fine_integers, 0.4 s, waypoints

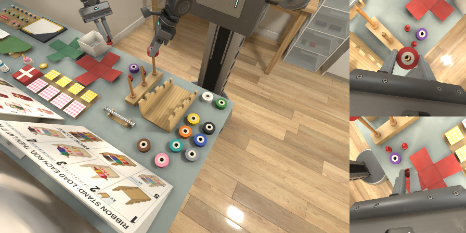R 506 -309 982, 12 44 -89, 97 -26 0, 11. L 450 -108 984, 28 -36 -89, -79 -61 0, 47. Camera 903 304 1437, -45 -29 -84, -58 81 3
50552,-30889,98230,-22221,-17066,-5405,1057,44997,-10814,98358,25728,-12707,6240,4676

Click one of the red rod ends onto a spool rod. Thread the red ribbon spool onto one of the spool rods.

50547,-30850,98248,-22220,-17070,-5405,0,45019,-10866,93308,25711,-12685,6268,3779
